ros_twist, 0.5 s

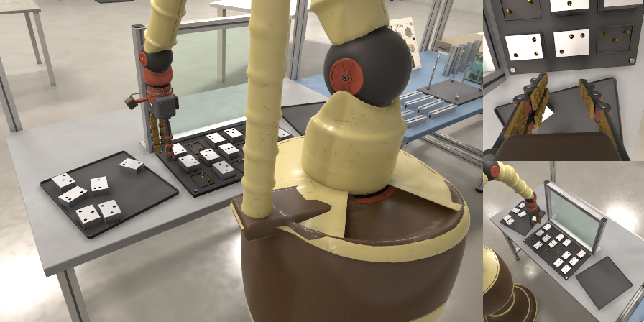R 526 268 81, -1 -1 -100, -97 -24 1, 52. Base. Camera -433 364 648, 80 -28 -54, -31 -95 4

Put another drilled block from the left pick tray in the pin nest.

twist: {linear: {x: 0.061, y: 0.153, z: -0.011}, angular: {x: -0.01, y: -0.01, z: -1.50}}
gripper: {position: 0.052}
cmd_vel: {linear: {x: 0.000, y: 0.000}, angular: {z: 0.000}}
